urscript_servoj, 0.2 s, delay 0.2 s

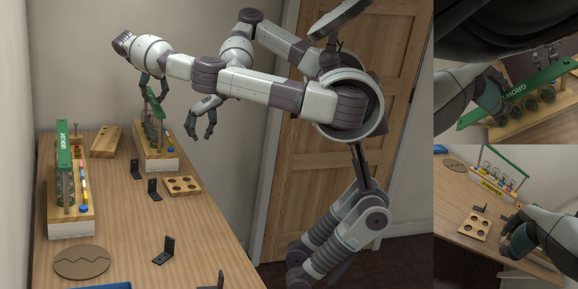R joints 133 39 -117 136 52 -62 87, 548 -7 1034, 0 1 -100, 92 38 0, 25, tips 21 35 153, 34 81 155, 9 81 154. L joints 115 -10 -88 27 123 -110 -112, 784 -165 1108, -1 1 -100, 91 41 0, 31, tips 21 -33 153, 33 -85 155, 9 -85 154. Torso joints 482. Base. Camera 326 1684 1732, 8 -92 -39, -99 -13 9
servoj([2.3299, 0.6787, -2.0377, 2.3675, 0.9101, -1.0736, 1.5264]) # right
rq_move(201) # right
set_thumb([0.021, 0.035, 0.153]) # right
set_index([0.034, 0.081, 0.155]) # right
set_middle([0.009, 0.081, 0.154]) # right
servoj([2.0095, -0.1706, -1.5322, 0.4665, 2.1514, -1.9194, -1.9562]) # left
rq_move(188) # left
set_thumb([0.021, -0.033, 0.153]) # left
set_index([0.033, -0.085, 0.155]) # left
set_middle([0.009, -0.085, 0.154]) # left
set_torso([0.482])
set_base([0.000, 0.000, 0.0000])

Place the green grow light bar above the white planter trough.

rq_move(202) # right
set_thumb([0.021, 0.036, 0.153]) # right
set_middle([0.009, 0.080, 0.154]) # right
servoj([2.0089, -0.1687, -1.5308, 0.4708, 2.1502, -1.9173, -1.9541]) # left
rq_move(176) # left
set_thumb([0.021, -0.030, 0.153]) # left
set_index([0.034, -0.088, 0.155]) # left
set_middle([0.009, -0.088, 0.155]) # left
set_base([0.000, 0.000, 0.0003])
